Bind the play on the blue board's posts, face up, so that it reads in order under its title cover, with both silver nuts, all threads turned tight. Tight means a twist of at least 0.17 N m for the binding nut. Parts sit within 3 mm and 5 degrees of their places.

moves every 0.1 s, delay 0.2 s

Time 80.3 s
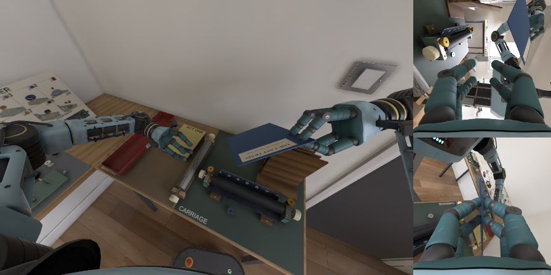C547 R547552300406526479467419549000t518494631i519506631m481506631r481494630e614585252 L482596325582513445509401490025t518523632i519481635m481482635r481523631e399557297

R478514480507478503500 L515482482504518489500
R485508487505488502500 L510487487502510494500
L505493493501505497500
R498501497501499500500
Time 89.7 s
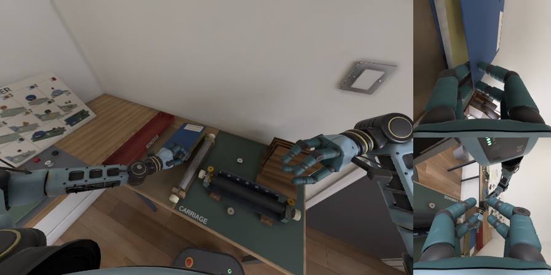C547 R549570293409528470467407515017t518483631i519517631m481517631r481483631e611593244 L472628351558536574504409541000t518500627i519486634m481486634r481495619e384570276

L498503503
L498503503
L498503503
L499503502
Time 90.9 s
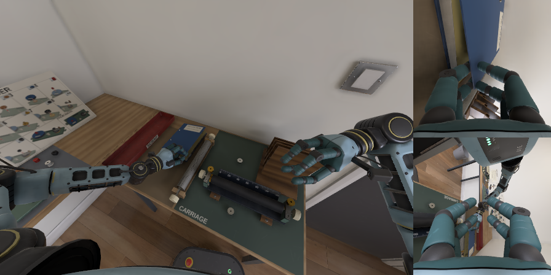C547 R549570293409528470467407515017t518483631i519517631m481517631r481483631e611593244 L472631353558536574504409541000t518500627i519486634m481486634r481495619e385570277

L500499499
Lr500499500
L500499499499500498500t500499499i500504499m500509497
L499500499498500495500r500499500
L499500500497500493500m500508497r500498499
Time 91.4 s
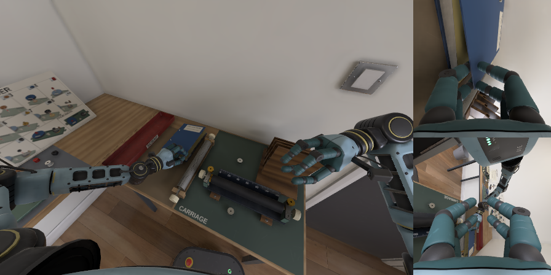C547 R549570293409528470467407515017t518483631i519517631m481517631r481483631e611593244 L472631353558536574504409541000t518500627i519486634m481487634r481496620e385570277

L499501500497500493500i500503499
L499500500497500495500m500509497
hold
hold
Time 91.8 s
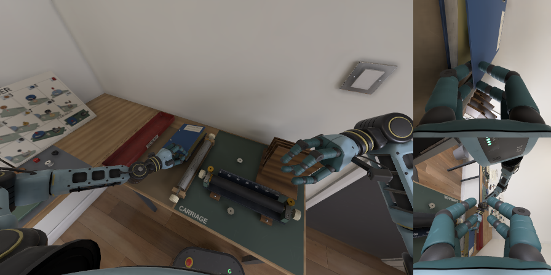C547 R549570293409528470467407515017t518483631i519517631m481517631r481483631e611593244 L471631353560534572498410544000t517501627i519487633m481486634r481496620e385571276

hold
Lt500503501i500499500m500501500r500502501
Lm500501500
Lm500501500
Lt500503501i500499500m500501500r500502501
hold
Lt500503501r500502501
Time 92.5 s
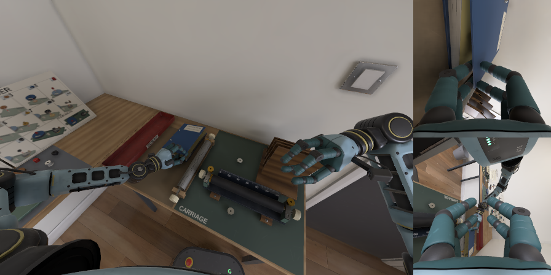C547 R549570293409528470467407515017t518483631i519517631m481517631r481483631e611593244 L471631353561534572496411545003t517505628i519486633m481485635r481498621e385571276

Lt500503501i500499500
Lr500502501
Lt500503501
Lt500503501i500499500r500502501
hold
Lt500502501r500502501
Lt500502501
L500500498r500502501
L497499492
L494499486t500501500r500502501
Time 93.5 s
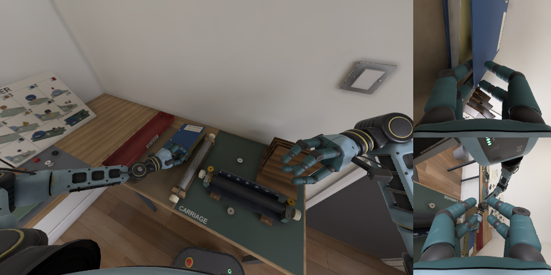C547 R549570293409528470467407515017t518483631i519517631m481517631r481483631e611593244 L471631353561534572496411545011t517512631i519485633m481485635r481502623e385571276

L491497481t500501500
L489495479t500501500r500502501
L490484480t500501500
L492473484t500501500r500502501
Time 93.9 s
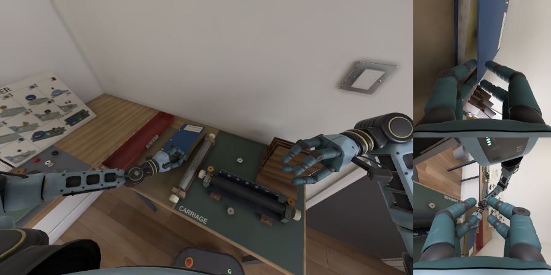C547 R549570293409528470467407515017t518483631i519517631m481517631r481483631e611593244 L469631349561534572496411545012t517513631i519485633m481485635r481504624e384570273

L500466493501499499500t500502500i500499500r500502501
L507465499t501501500
L510471496r500502501
L508479489500501501500r500502501
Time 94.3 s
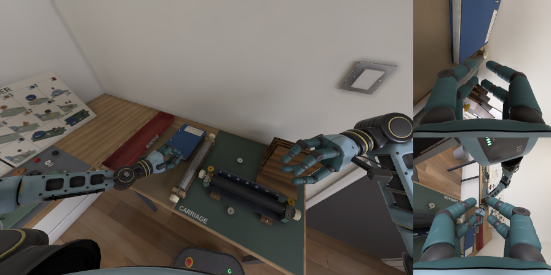C547 R549570293409528470467407515017t518483631i519517631m481517631r481483631e612593244 L467622344560533573496411545014t517514631i519484633m481485635r481505624e380564268

L505488488i500499500
Lr500502501
L501498497500501500500r500502501
Lt500499500
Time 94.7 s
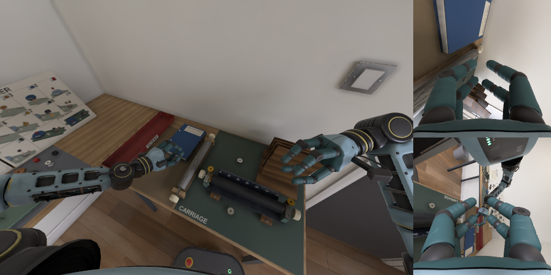C547 R549570293409528470467407515017t518483631i519517631m481517631r481483631e611593244 L470615342560534572497411545015t518515631i519483633m481485635r481507625e379561267

Li500499500r500502501
Lr500502501 B500501499
B504507490
Lr500502501 B511518473
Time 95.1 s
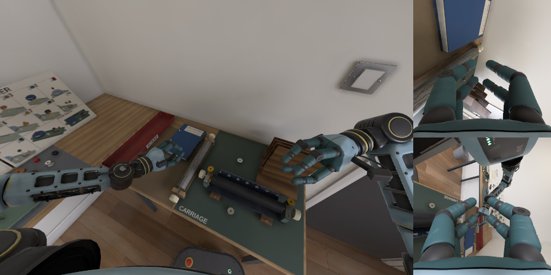C547 R549570293409528470467407515017t518483631i519517631m481517631r481483631e611593244 L470615341561534572497411545015t518514631i519483633m481485635r481509626e379561266

Li500499500r500502501 B519529455
B525536442
Lr500502501 B528540437
Lr500502501 B527539439
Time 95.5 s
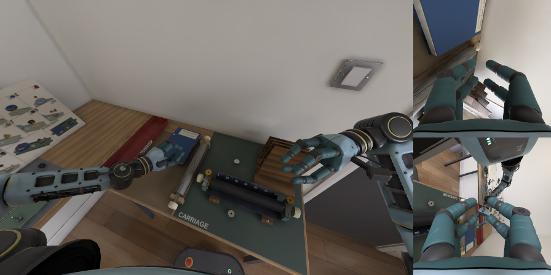C547 R549570294409528470467407515017t518483631i519517631m481517631r481483631e612593246 L469615342561534572497411545016t518514631i519482633m481485635r481511627e378561264

Li500499500 B522532449
Lr500502501 B515522464
B507510483
Lr500502501
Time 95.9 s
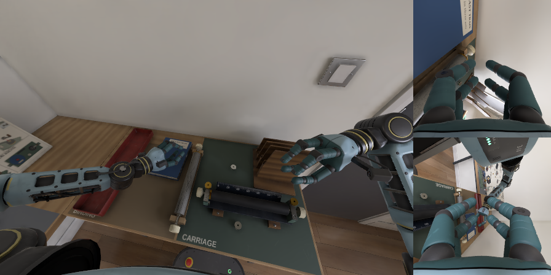C548 R550570293409528470466407515017t518483631i519517631m481517631r481483631e613593244 L470615341561534572497411545016t518514631i519481634m481485635r481512628e380561263

Li500499500r500502501
hold
Lr500502501
hold
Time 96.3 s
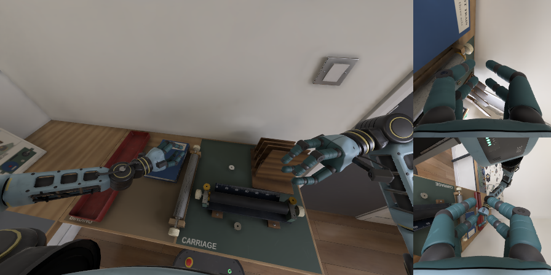C547 R549570293409528470467407515017t518483631i519517631m481517631r481483631e611593244 L470615341561534572497411545017t518514631i519480634m481485635r481514629e378561267

Li500499500r500502501
hold
Lr500502501
hold
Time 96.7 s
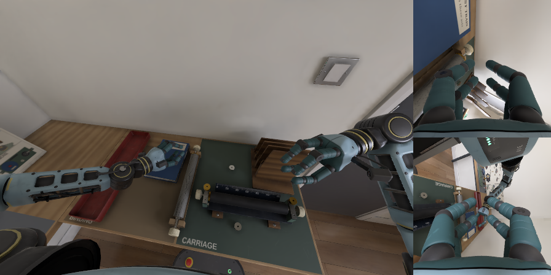C547 R549570293409528470467407515017t518483631i519517631m481517631r481483631e612593244 L470615341561534572497411545018t518514631i519480634m481485635r481516630e379561266

Lr500502501
hold
Lr500502500
L502500499498498498500t500510500i500497497m500491496r500506500
L507500498494495493500t500515500i500492497m500485496r500511500
L513500498488491486500t500514500i500492498
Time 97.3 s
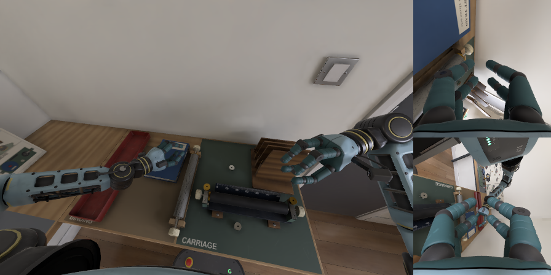C547 R549570293409528470467407515017t518483631i519517631m481517631r481483631e611593244 L470615341561534572497411545019t518514631i519479634m481485635r481519631e379561267

L518500498480486478500m500491499
L520500500472483472500
L521499500466481468500
L521498501462480467500
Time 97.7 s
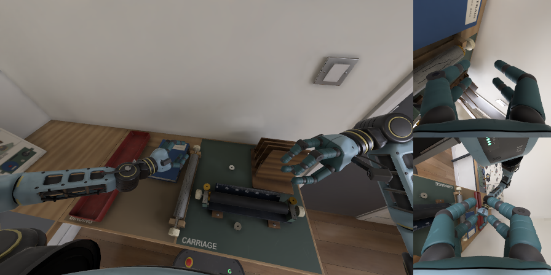C547 R549570293409528470467407515017t518483631i519517631m481517631r481483631e611593244 L474615341558535573475422557041t518529631i519472631m481472631r481528631e380563269

L520498501459480468500
L519498501458480470500
L518498501456479472500
L518497501455479474500
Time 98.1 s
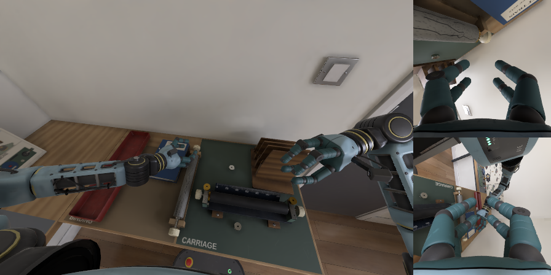C547 R549570293409528470467407515017t518483631i519517631m481517631r481483631e611593244 L481615342557545569436471572042t518529631i519471631m481471631r481529631e383567274

L518497501454478477500
L518497500453477480500e516497525
L519497499453476483500
L519497499453474487500
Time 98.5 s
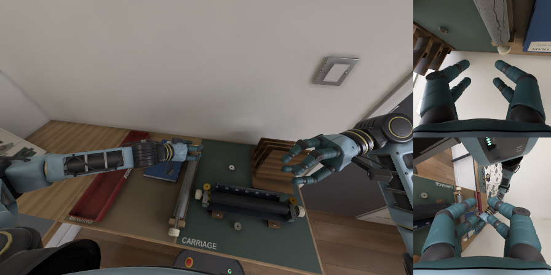C547 R549570293409528470467407515017t518483631i519517631m481517631r481483631e611593244 L488615343557561555419530551042t518529631i519471631m481471631r481529631e387567281

L520497499453472490500
L521497498453470494500
L523497497454468498500
L524498496457465502500e542500532
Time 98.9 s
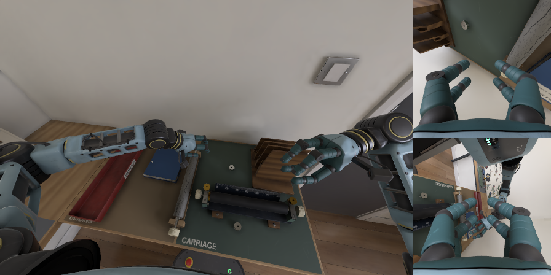C547 R549570293409528470467407515017t518483631i519517631m481517631r481483631e611593244 L494614342554577533419558497042t518529631i519471631m481471631r481529631e394567290

L526497495460462506500e547497532
L527498494465459510500
L528499493470456514500
L529500491476453517500
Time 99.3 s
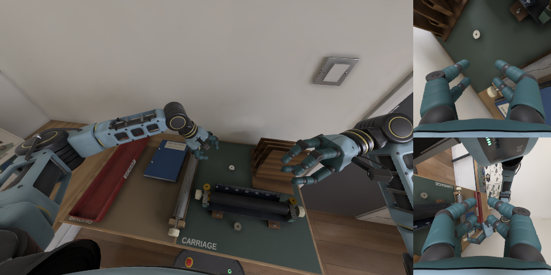C547 R549570293409528470467407515017t518483631i519517631m481517631r481483631e611593244 L503614341543590509433539437042t518529631i519471631m481471631r481529631e408568301

L529501490481451518500
L530503490487449519500
L530505489492448520500e561491509
L529509489496449520500e561492504
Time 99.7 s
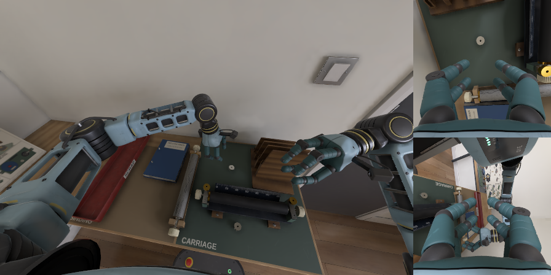C547 R549570293409528470467407515017t518483631i519517631m481517631r481483631e611593244 L513615338522598499476505403042t518529631i519471631m481471631r481529631e427566310

L527513490498452518500e559495499
L521519492498460514500
L513526495498473509500
L505531497498485504500
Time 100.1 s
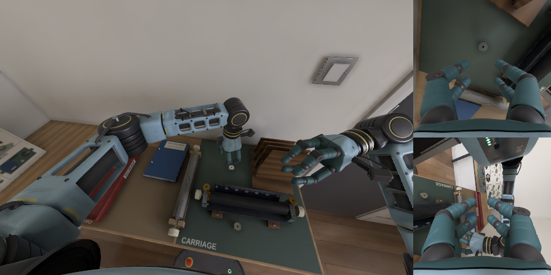C547 R549570293409528470467407515017t518483631i519517631m481517631r481483631e611593244 L522619335498600498535499406042t518529631i519471631m481471631r481529631e448564312

L500531498
L499524499
L499514499
L499505499501500500500
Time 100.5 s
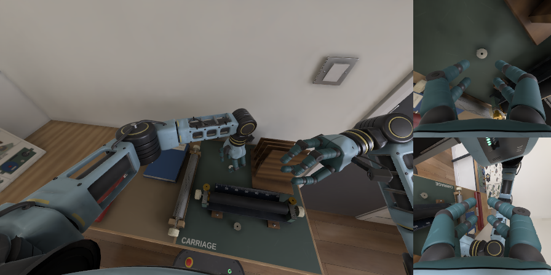C547 R549570293409528470467407515017t518483631i519517631m481517631r481483631e611593244 L525629334493600495552499415042t518529631i519471631m481471631r481529631e457568310

hold
hold
hold
hold
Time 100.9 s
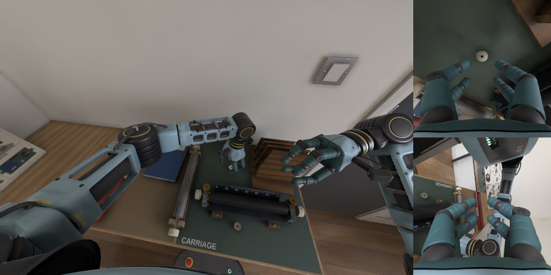C547 R549570293409528470467407515017t518483631i519517631m481517631r481483631e611593244 L525631334492600496552500415042t518529631i519471631m481471631r481529631e457569309

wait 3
L499506499
L499512499
L499517499
L499518499
L499516499
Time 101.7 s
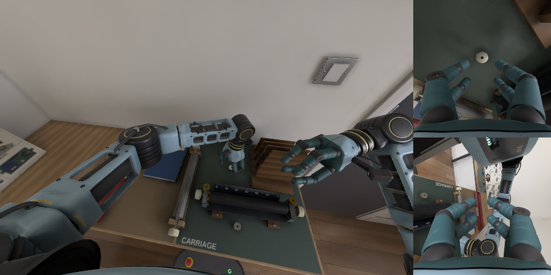C547 R549570293409528470467407515017t518483631i519517631m481517631r481483631e611593244 L525634334492600496552500415042t518529631i519471631m481471631r481529631e457570309

L499513499
L499508499
hold
hold
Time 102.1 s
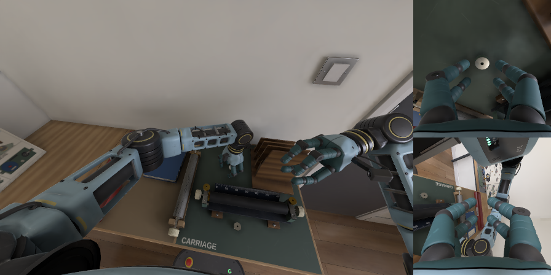C547 R549570293409528470467407515017t518483631i519517631m481517631r481483631e611593244 L525639334492600496552500415042t518529631i519471631m481471631r481529631e458573308

hold
Rt500494500i500506500m500506500r500494500 Lt500494500i500506500m500506500r500494500
Rt500482500i500518500m500518500r500482500 Lt500488500i500512500m500512500r500488500
Rt500480500i500520500m500520500r500479500 Lt500488500i500512500m500512500r500488500
Ri500516500r500484500 Lt500497499i500505499m500505499r500495499
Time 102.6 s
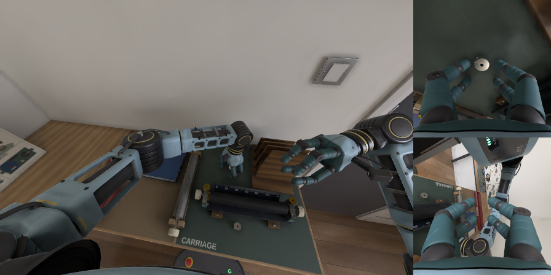C547 R549570293409528470467407515023t518480631i519519631m481519631r481481631e611593244 L525640334493600496552500415037t518526631i519473631m481473631r481527631e458573308

Lt500492497i500513496m500513496r500487496
Lt500487494i500521491m500520491r500480491
Lt500483493i500525489m500524489r500477489
Lt500484494m500516492r500484492
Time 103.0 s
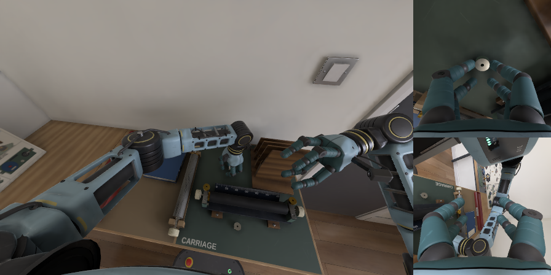C547 R549570293409528470467407515058t518463631i519537631m481537631r481463631e611593244 L525640334493600496552500415021t518519630i519482631m481486630r481514629e458573308

Li500525489
Lr500489495
hold
hold
R497500499
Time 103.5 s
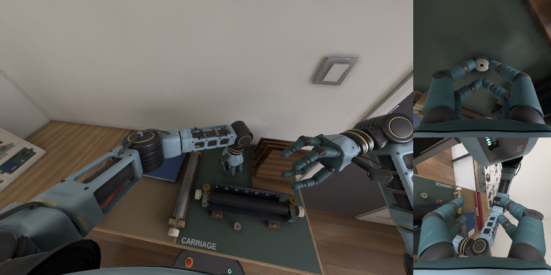C547 R549570293409528470467407515059t518462631i519538631m481537631r481463631e611593244 L525640334493600496552500415019t518517630i519482631m481495626r481506626e458573308

R490503502503501501500
R479508504506502502500 L498498500
R462513506513503501500 L498489500
R447516508520504498500 L498478500t500486495i500524489m500510495r500490495
R435519509528503493500 L499467499500499499500
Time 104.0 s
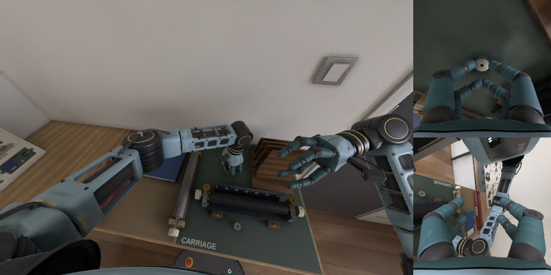C547 R546571294408528472468406512059t518462631i519538631m481537631r481463631e610594244 L525640334492600496552500415019t518517630i519482631m481494626r481506626e458573308

R430521510533501487500 L496461501500496499500e493482507
R430523511536498483500 L483461509499487496500
R433525513536495480500 L466465519498476494500
R435527517536492478500 L447475526497467491500
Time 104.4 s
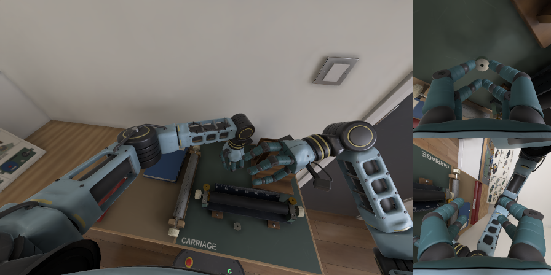C547 R526579297410540484462409487059t518462631i519538631m481538631r481463631e603599249 L524631334493600496553500415019t518517630i519482631m481494626r481506626e456570309

R436530521535489477500 L434485529497462491500
R437532525534486478500 L427492529496460492500e431502493
R438535528532484480500 L425495528495460494500t500487496i500523490m500509496r500491496e437501488
R441537532529482483500 L425496525494460497500e444498485
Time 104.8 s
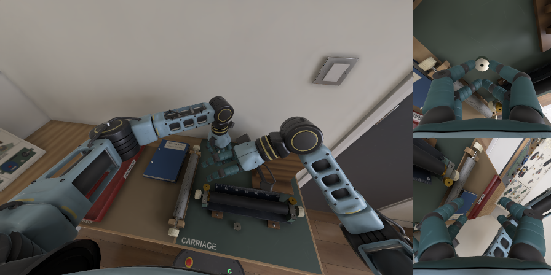C547 R504589303424565498446434448059t518462631i519538631m481538631r481462631e594597264 L509621342505600493578492438019t518517630i519482631m481494626r481506626e438568311

R444538536526482486500 L425497522494460500500e451497483
R447539539523482489500 L424498518494460503500i500522490r500492496
R450541541520482491500 L424497515495459506500i500521491m500508496r500493496
R454543542518483494500 L424499510495458509500t500488496i500520492m500507497r500494497
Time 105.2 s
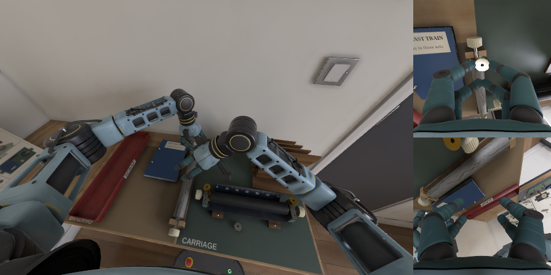C547 R483602314438578509450469419059t518462631i519538631m481538631r481462631e578593278 L484620351514599491597484483019t518518630i519483631m481494627r481506627e417567306

R460544541515485496500 L427502506496458510500i500519492m500506497
R472543531512489497500 L440511500497463510500t500489496r500494497
R484541520510493498500 L457518496499469509500
R494537509506496499500 L477524495500481506500i500518493m500505498r500495498
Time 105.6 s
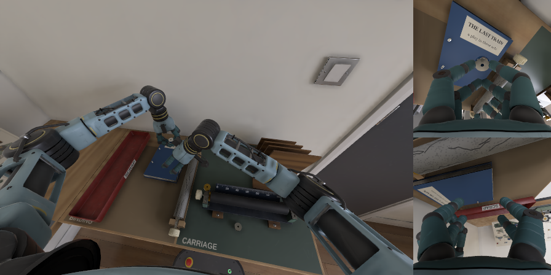C547 R466617329442581512467491406059t518462631i519538631m481538631r481462631e562589283 L457620355511599492594492534019t518518630i519482631m481494627r481506627e404566299

R499533503 L492524496e498504497
R502526500 L499516499
R501519499 L501508499
hold
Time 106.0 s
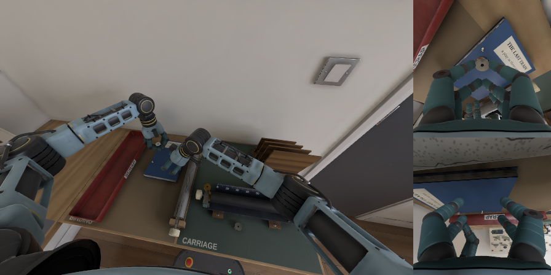C547 R462630335443581515474499403059t518462631i519538631m481538631r481462631e556590283 L445627355506600493581500559019t518518630i519482631m481494627r481506627e400567295

R501507499t501500500
hold
R501507500
hold
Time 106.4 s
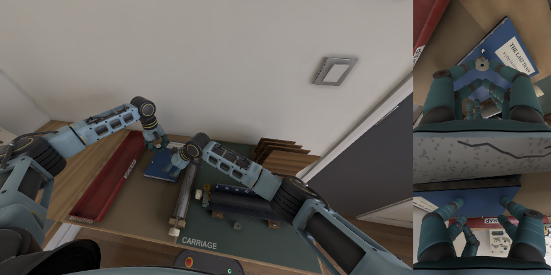C547 R462634335443581515474500403059t518461631i519537631m481538631r481462631e555591282 L445629355505600493581500559019t518518630i519482631m481494627r481506627e400567296

Ri500501501
hold
L501499500
L502499500
Rt502500501
Ri500502501
hold
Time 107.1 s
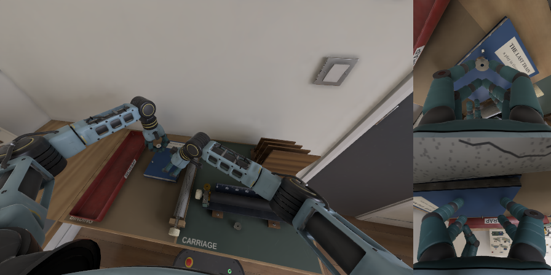C547 R462634335443581515474500403059t518462631i519538631m481538631r481462631e555591282 L445629355505600493581500559019t518518630i519482631m481494627r481506627e400567296

hold
L498504504500498500500
L496508508500497500500
L496511508500497500500
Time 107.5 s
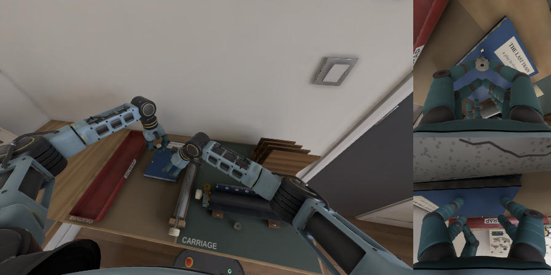C547 R462633335443581515475500403059t519462631i519538631m481538631r481462631e555591283 L445629355505600493581500559019t518518630i519482631m481494627r481506627e400567296

Rt501500500 L497511505
L499510502
L499508500500501501500t500490497i500517493m500504498r500496498
L499505499500511501500
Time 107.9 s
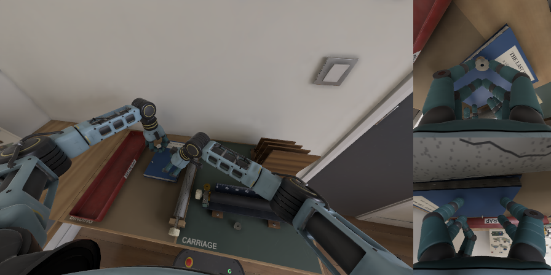C547 R462633335443581515475500403059t519462631i519538631m481538631r481462631e555591282 L444633358506600493579500561019t518518630i519482631m481494627r481506627e401569297

L497502498501525500500
L495500497501544500500
Rt501499500 L492500497500559500500
L491500499500568500500e501495503
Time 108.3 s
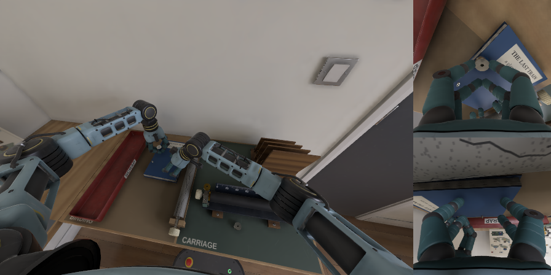C547 R462634335443581515475500403059t519462631i519538631m481538631r481462631e555591283 L443635357504600493589500546019t518518630i519482631m481494627r481506627e402569297

Ri500502501 L490500501500571500500e501493504
L490500503500572500500r500497498
L491500505500572500500i500516494
L493500507500572500500
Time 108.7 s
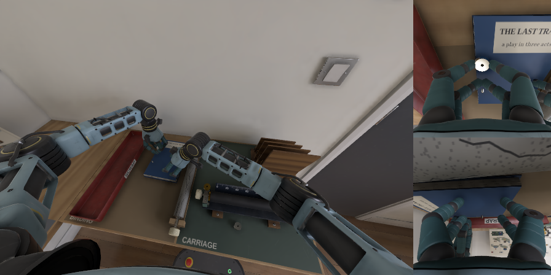C547 R462633335443581515475500403059t519462631i519538631m481538631r481462631e555591283 L440635357497600493595500468019t518518630i519482631m481494627r481506627e401568297

L495500509500572500500
L497500510500572501500
L499500510500572501500i500517493r500496498e502494504
L502500510500572500500
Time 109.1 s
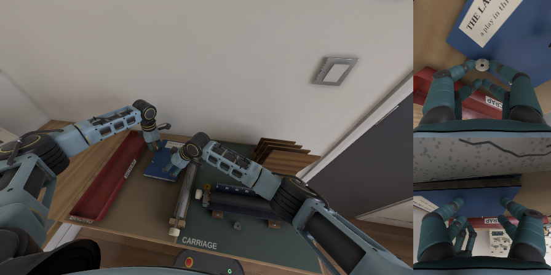C547 R462633335443581515474500403059t519462631i519538631m481538631r481462631e555591283 L437635360493600497537500407019t518518631i519482631m481494627r481507627e401567297

L504500510500572500500
L506500509500572500500
L508500508500572500500
L509500506500572500500
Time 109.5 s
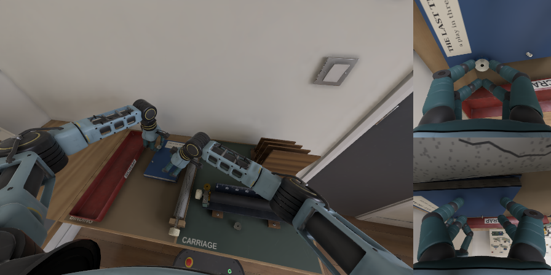C547 R462633335443581515474500403059t519462631i519538631m481538631r481462631e555591282 L437635364493600504453500412019t518518631i519482631m481494627r481507627e401565298

L510500504500572500500e501497502
Ri500502501 L511500501500572500500
L511500499500572500500
Rt501498501 L511500497500572500500
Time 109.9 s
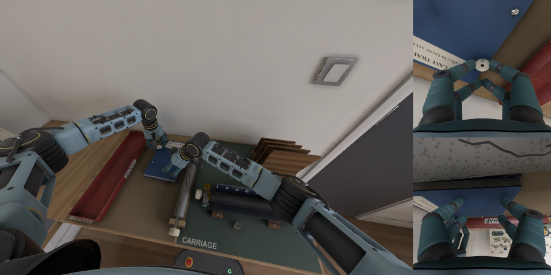C547 R462633335443581515474500403059t519462631i519538631m481538631r481462631e555591282 L440635366498600508402500480019t518518631i519483631m481494627r481507627e402565298

L510500495500572500500
L509500493500572500500
L507500491500572500500e499497499
L505500490500571500500e500496501
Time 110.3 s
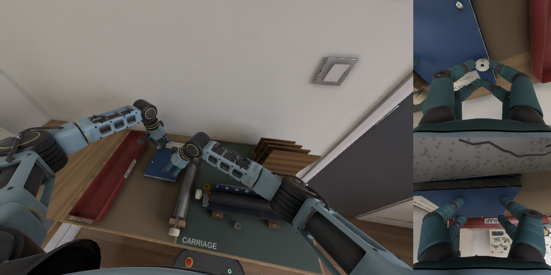C547 R462633335443581515474500403059t519462631i519538631m481538631r481462631e555591283 L444635365505600506421500562019t518518631i519483630m481494627r481507627e402565298

L502500490500569500500
L501500491500560500500
L500500493500546499500
L499500495500528500500
